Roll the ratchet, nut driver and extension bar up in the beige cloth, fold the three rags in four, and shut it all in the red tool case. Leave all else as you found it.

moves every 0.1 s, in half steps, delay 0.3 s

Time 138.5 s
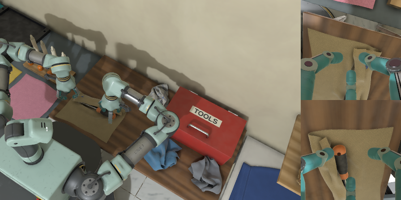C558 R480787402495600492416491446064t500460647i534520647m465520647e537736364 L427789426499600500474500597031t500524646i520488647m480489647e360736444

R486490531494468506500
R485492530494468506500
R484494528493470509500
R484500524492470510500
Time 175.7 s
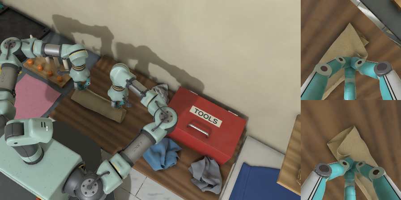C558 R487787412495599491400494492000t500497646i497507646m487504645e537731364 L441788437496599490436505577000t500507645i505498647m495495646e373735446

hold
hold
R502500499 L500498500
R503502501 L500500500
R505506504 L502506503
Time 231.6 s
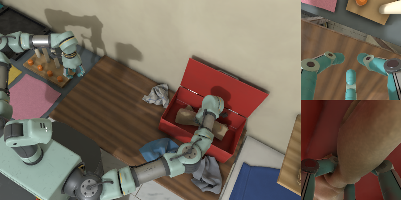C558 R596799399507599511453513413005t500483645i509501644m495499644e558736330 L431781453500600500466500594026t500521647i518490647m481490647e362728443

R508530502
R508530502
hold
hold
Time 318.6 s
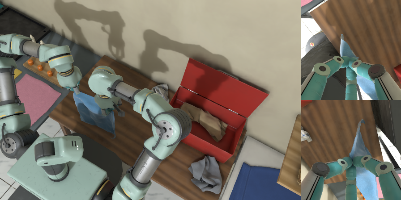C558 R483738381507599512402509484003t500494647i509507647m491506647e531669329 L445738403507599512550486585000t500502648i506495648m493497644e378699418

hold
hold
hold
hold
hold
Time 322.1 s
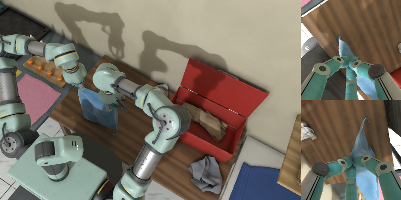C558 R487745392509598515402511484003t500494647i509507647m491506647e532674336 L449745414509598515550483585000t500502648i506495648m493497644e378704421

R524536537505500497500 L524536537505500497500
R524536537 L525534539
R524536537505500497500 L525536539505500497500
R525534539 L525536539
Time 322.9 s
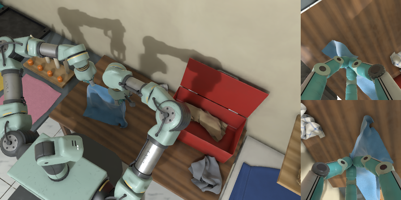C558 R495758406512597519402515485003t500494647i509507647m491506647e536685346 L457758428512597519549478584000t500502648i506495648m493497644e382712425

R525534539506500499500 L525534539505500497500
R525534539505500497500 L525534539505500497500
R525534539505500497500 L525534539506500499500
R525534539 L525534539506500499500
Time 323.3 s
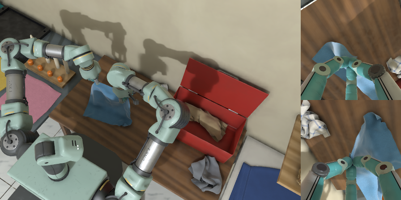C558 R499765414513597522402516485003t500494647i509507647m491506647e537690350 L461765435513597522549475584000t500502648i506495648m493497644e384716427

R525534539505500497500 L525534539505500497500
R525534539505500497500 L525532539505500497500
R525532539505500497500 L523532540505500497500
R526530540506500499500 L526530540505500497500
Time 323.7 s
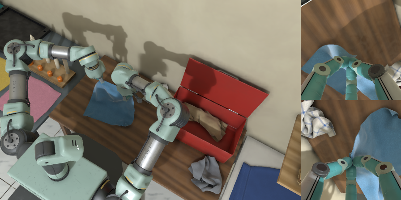C558 R503771421514596524403518486003t500494647i509507647m491506647e538696354 L466771443514596524549472583000t500502648i506495648m493497644e388720429

R529528541506500499500 L527530542505500497500
R529528541505500497500 L527528542
R527526542 L527524542505500497500
R523522540503500498500 L525520539
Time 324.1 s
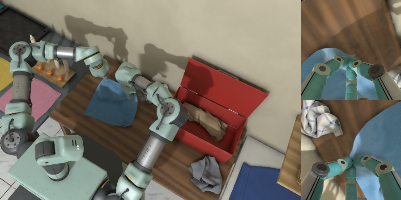C558 R508777429516595527403520486003t500494647i509507647m491506647e539703358 L470777450516595527548469582000t500502648i506495648m493497644e391724430

R521518536503500498500 L522518533
R517512525 L517512525503500498500
R514508515503500498500 L512508516
R509502507 L507502508
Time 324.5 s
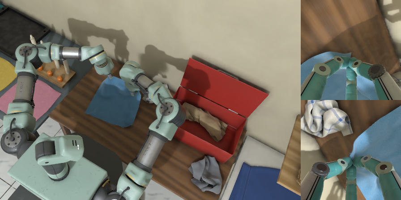C558 R512782436517594528403521486003t500494647i509507647m491506647e538709361 L475782458517594528548467581000t500502648i506495648m493497644e395728431

hold
hold
hold
hold
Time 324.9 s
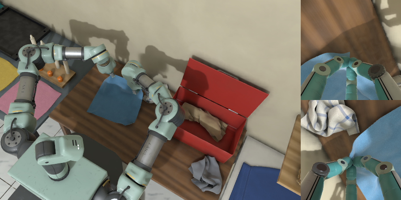C558 R514783439518594529403522487003t500494647i509507647m491506647e538711362 L476783460517594529547466581000t500502648i506495648m493497644e396729432

hold
hold
hold
hold
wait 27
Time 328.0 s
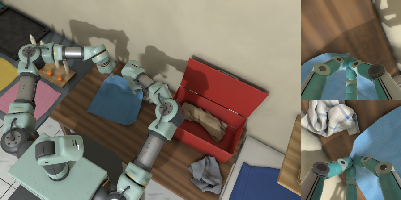C558 R514783439518594529403522487003t500494647i509507647m491506647e538711362 L476783460517594530547466581000t500502648i506495648m493497644e396729432

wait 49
R498498497500498500500 L499496494500498500500
R498496497500494500500 L496494489498494501500
R497496495503488501500 L492492482498488501500
R498494492504484500500 L487490475498484501500
R496494489504480500500 L483488468497480502500
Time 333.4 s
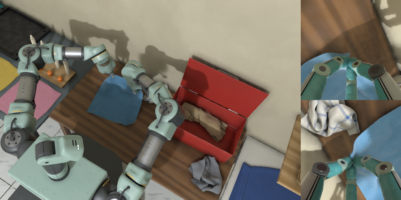C558 R514783439518594529404522486003t500494647i509507647m491506647e538711362 L476783460517594529547466581000t500502648i506495648m493497644e396729432

R492494486503478498500e515502491 L483486464497478502500
R492492482505480497500e514496489 L481486460497480502500
R491492477505484497500 L482486457497486502500
R490490471 L483486456498492501500
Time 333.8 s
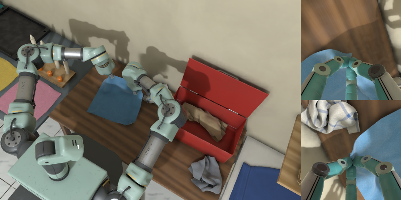C558 R513783438515593533405523477003t500494647i509507647m491506647e542711360 L474782456514595530539467586000t500502648i506495648m493497644e395727431

R489490465504496500500 L486484457
R488488463504498500500 L486486457
R488488460504500500500 L486486457
R488490460503500498500 L486488457
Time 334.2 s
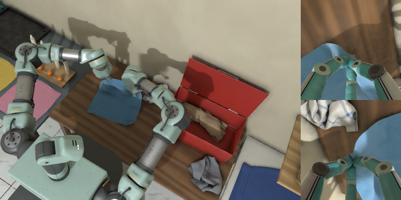C558 R511782434513592536408525470003t500494647i509507647m491506647e544709357 L470780449511595529532469590000t500502648i506495648m493497644e394725431

R488490460503500498500 L486492457
R485496460503500498500 L486496457
R486500462504500500500 L485500455
R488504460504500500500 L485504455
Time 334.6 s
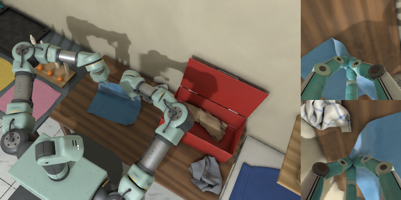C558 R509780428514591539408527470003t500494647i509507646m491506647e546705354 L468778442511595529532469590000t500502648i506495648m493497644e392724430

R488506460506500499500 L486506457
R488508460 L488508456
R488508460503500498500 L486510457
R488510463503500498500 L486512457
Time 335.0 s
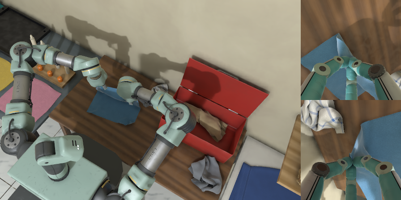C558 R507781422514590541409528471003t500494647i509507646m491506647e547702352 L465778435511595529532469590000t500502648i506495648m493497644e390724430

R488514463503500498500 L487514459
R488518463503500498500 L489518462
R489522465503500498500 L490522464
R491524468504500500500 L489526465
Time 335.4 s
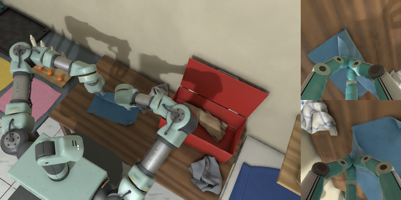C558 R505782416515589544409530472003t500494647i509507646m491506647e547701351 L463781428511595529532469590000t500502648i506495648m493497644e390725430

R491526468504500500500 L489526465
R492526470 L490528467
R490526471502500499500 L491528468e508512502
R492528475502500499500 L492532470
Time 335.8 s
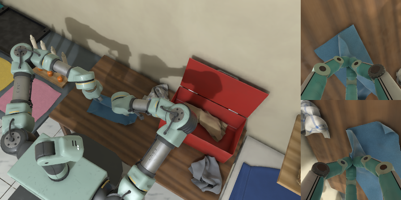C558 R503787410516587546409531472003t500494647i509507646m491506647e546702352 L461785422511595529532469590000t500502648i506495648m493497644e390727431

R493530476 L492532475
R495530480 L494532478
R494528482 L493528481
R495520487t500525483 L496522486
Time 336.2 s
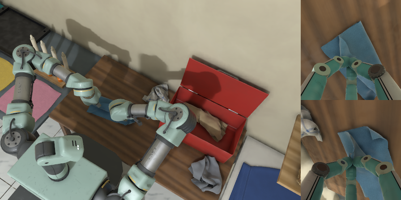C558 R501792406517587547409532473003t500494647i509507646m491506647e546704354 L460790417511595529532469590000t500502648i506495648m493497644e391730431

R496514489 L497514490
L499506494
hold
hold
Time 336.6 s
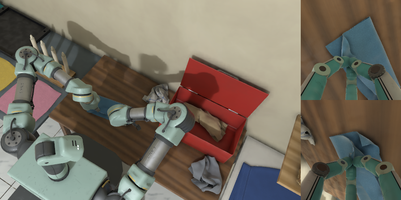C558 R500796404517587547409532473003t500494647i509507646m491506647e545707356 L459795415511595529532469590000t500502648i506495648m493497644e392733432

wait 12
R501498497
hold
hold
hold
hold
hold
hold
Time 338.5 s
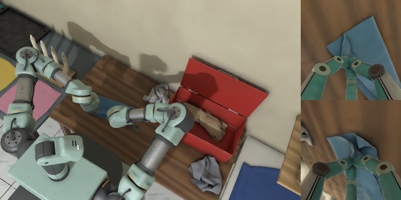C558 R500797403517587547409532473003t500494647i509507646m491506647e545707356 L458796414511595529532469590000t500502648i506495648m493497644e392733432

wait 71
R500494500 L501494497
R500490500 L501488502
R499480503498502501500 L501478506500502500500
R500474504497504502500 L502470511502504499500
R501464509495506503500 L503462512502506499500
R501458509493508504500 L503454517502508499500
R501448513493510504500 L503444521502508499500
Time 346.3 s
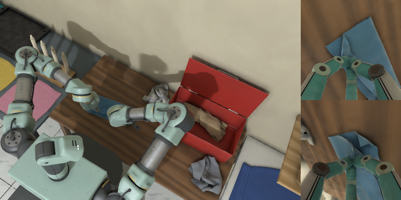C558 R500795404517587546409532473003t500494647i509507646m491506647e545705355 L459794415511595529533469589000t500502648i506495648m493497644e391732431

R501444513492510502500 L505438525503510501500
R500440516492510502500 L505434525503510501500
R500440516492510502500 L504434526503510501500
R500440516491510505500 L504434526502510499500
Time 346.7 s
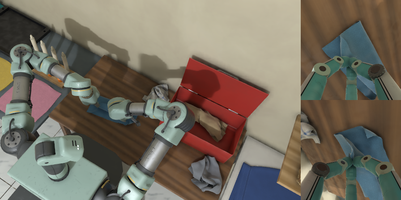C558 R500787406517589542407529477003t500494647i509507647m491506647e544699352 L459785419513595529537468587000t500502648i506495648m493497644e388726430

R500440516491510505500 L504436526502510499500
R502440515493510504500 L506436526502510499500
R502440515493508504500 L506436526502508499500
R502442515495508503500 L506436526502508499500
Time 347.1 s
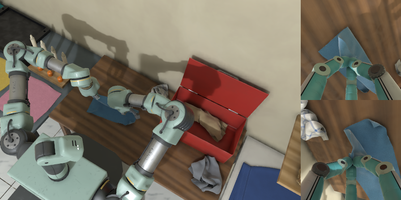C558 R500777409518592536405525481003t500494647i509507647m491506647e541693350 L460774424515594529542467585000t500502648i506495648m493497644e385720429

R503442517495506503500 L506436526502506499500
R502444520497506502500 L506436529502506499500
R503444521 L507436531
R502446522498502501500 L508436530
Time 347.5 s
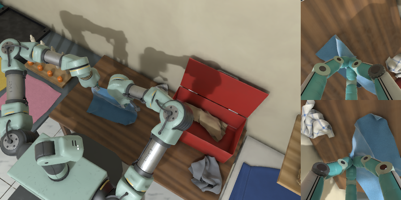C558 R501768412517593531404523485003t500494647i509507647m491506647e539689348 L461764429517594529546466582000t500502648i506495648m493497644e383715427

R503446521 L509438532
R503446521 L509438532
R504446523 L509438532
R504446523 L509438532
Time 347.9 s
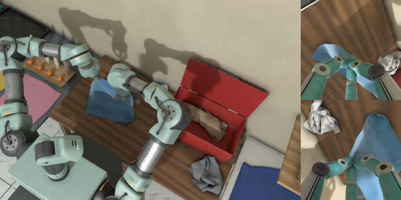C558 R501758416517594529403522486003t500494647i509507647m491506647e537687348 L462753435518594529547466581000t500502648i506495648m493497644e383710425

R504448523 L509440532
R506452526502500499500 L510444533
R508456530 L514450536503500501500
R514464536 L519458540504500500500
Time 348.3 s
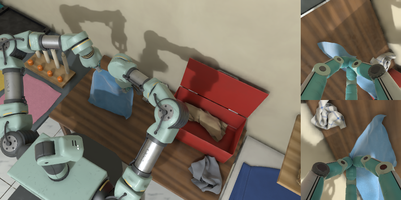C558 R502749421517594529403522486003t500494647i509507647m491506647e534685348 L464743441517594529547466581000t500502648i506495648m493497644e385704423

R519472540503500498500 L521466543
R524480544 L526476547503500498500
R529486548505500497500 L529484553505500497500
R531490552505500497500 L533490555505500497500
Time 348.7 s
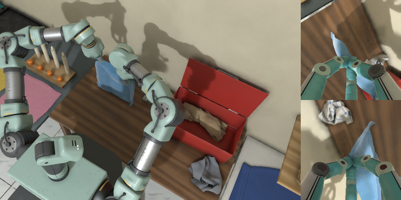C558 R503743427518594530403522486003t500494647i509507647m491506647e531686350 L466736448518594530547465581000t500502648i506495648m493497644e389700422

R533494555505500497500e482530532 L533494555505500497500
R532496553505500497500 L531496552505500497500
R529496548505500497500 L528496546505500497500
R523496540505500497500 L523494540505500497500
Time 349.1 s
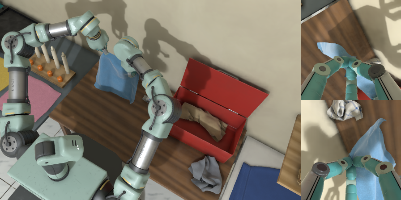C558 R508742437519593532404524487003t500494647i509507647m491506647e529690354 L472734458519593532547463580000t500502648i506495648m493497644e395700422

R520494530 L519494533
R515496521503500498500 L515496521504500500500
R510496513 L510496513
hold
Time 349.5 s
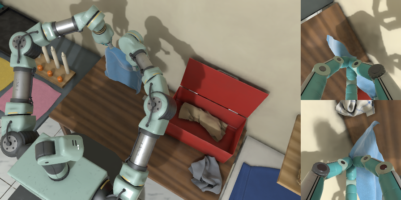C558 R513741445520592534404526487003t500494647i509507647m491506647e526694359 L476733466520592534546460579000t500502648i506495648m493497644e401701423

R502498499 L503496501502500499500
hold
hold
hold
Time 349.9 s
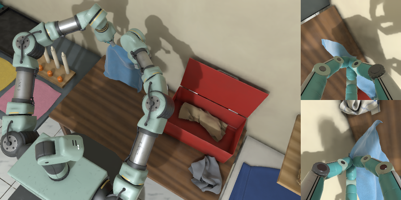C558 R514741447521591535404527488003t500494647i509507646m491506647e525695360 L477733469520591535546459579000t500502648i506495648m493497644e403701423

hold
hold
hold
L500496496
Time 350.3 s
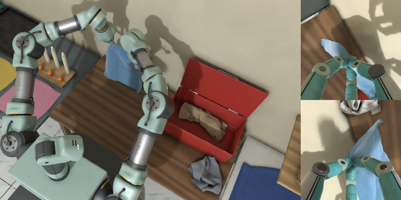C558 R514741447521591535404527488003t500494647i509507646m491506647e525695360 L477733469521591536546459579000t500502648i506495648m493497644e402701423

hold
hold
hold
hold
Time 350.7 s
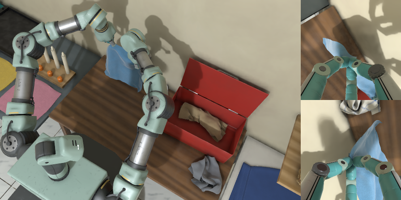C558 R514741447521591535404527488003t500494647i509507646m491506647e525695360 L477733469521591536546459579000t500502648i506495648m493497644e402701423

hold
hold
hold
hold
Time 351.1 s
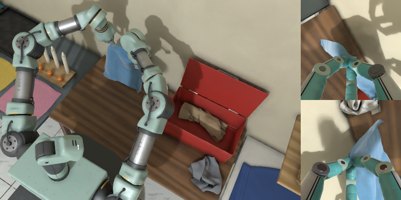C558 R514741447521591535404527488003t500494647i509507646m491506647e525695360 L477733469521591535546459579000t500502648i506495648m493497644e402701423

hold
hold
hold
hold
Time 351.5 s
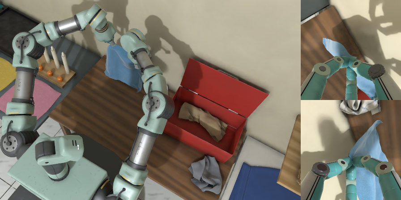C558 R514741447521591535404527488003t500494647i509507646m491506647e525695360 L477733469521591536546459579000t500502648i506495648m493497644e402701423

hold
hold
hold
hold
hold
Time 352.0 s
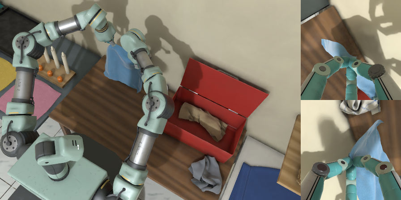C558 R514741447521591535404527488003t500494647i509507646m491506647e525695360 L477733469521591536546459579000t500502648i506495648m493497644e402701423

hold
hold
hold
hold
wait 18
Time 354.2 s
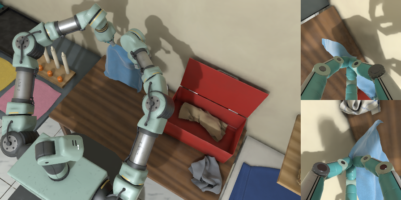C558 R514741447521591535404527488001t500495646i508507646m491505646e525695360 L477733469521591536546459579000t500502648i506495648m493497644e402701423

hold
hold
hold
hold
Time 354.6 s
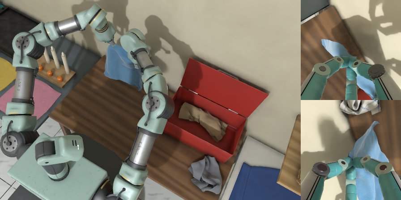C558 R514741447521591535404527488001t500495646i507507646m491505646e525695360 L477733469521591536546459579000t500502648i506495648m493497644e402701423

hold
hold
hold
hold
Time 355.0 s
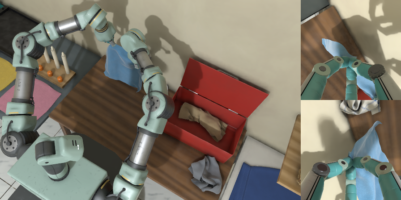C558 R514741447521591535404527488001t500495646i507507646m491505646e525695360 L477733469521591535546459579000t500502648i506495648m493497644e402701423

hold
hold
hold
hold
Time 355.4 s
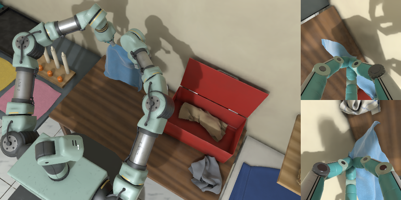C558 R514741447521591535404527488001t500495646i507507646m491505646e525695360 L477733469521591536546459579000t500502648i506495648m493497644e402701423

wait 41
R477528458496500505500 L477530453493500504500
R456560417491500508500e539484472 L452562412488500507500
R436588380485500509500 L431590376485500509500
R422602356481500511500 L417604349481500511500
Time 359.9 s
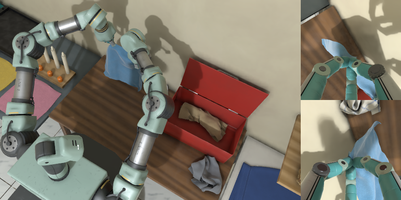C558 R514741447521591535404527488001t500495646i507507646m491505646e526695359 L477733468521591535546459579000t500502648i506495648m493497644e401702423

R412618336476500514500 L406620326476500514500
R409620326472500516500 L401626313472500516500
R413612326472502516500e513504495 L402618314472500516500
R423590346474502515500e504506502 L413596338474500515500
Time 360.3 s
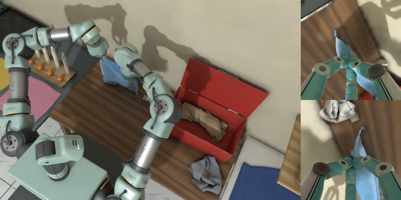C558 R500760423515596526403519485001t500495646i507507646m491505646e534691353 L463752443515596526548470582000t500502648i506495648m493497644e386709425

R436568373476500514500e500510507 L429570368476500514500
R457540416481500511500 L452542412481500511500
R479520457
L494506482
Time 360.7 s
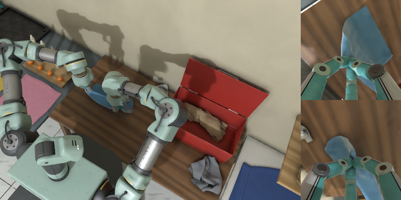C558 R488776398508599513402510484001t500495646i507507646m491505646e536691352 L449769417507599513550485585000t500502648i506495648m493497644e377718426

hold
L500498496498500501500
hold
hold
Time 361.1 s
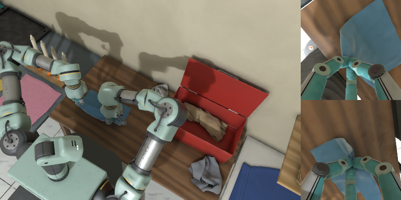C558 R484780391504600506401505484001t500495646i507507646m491505646e536692352 L444773409504600507551492586000t500502648i506495648m493497644e376720426

hold
hold
hold
hold
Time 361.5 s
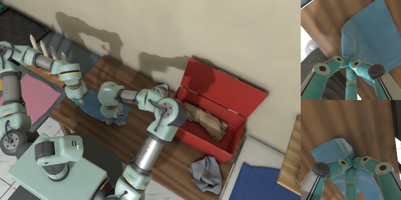C558 R484780391504600506401505484001t500495646i507507646m491505646e536692353 L444773409503600506551493586000t500502648i506495648m493497644e376720426

hold
R500500500 L503500501500498500500
R501504502500498500500 L504504502
R503512510498496501500 L505512509498496501500
R506520515 L506520515498496501500
R509526520497496502500 L506528522497496502500
R509528523497494502500 L508532525497494502500
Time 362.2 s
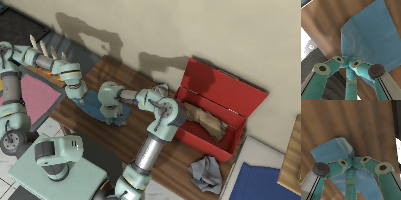C558 R484781391503600506402504483001t500495646i507507646m491505646e536693353 L445774410503600506550493587000t500502648i506495648m493497644e376721427

R510528524497494502500 L509530527497494502500
R508526525497494502500 L510528529497494502500
R511522526 L512524532498496501500
R511518526498496501500 L513522534498496501500
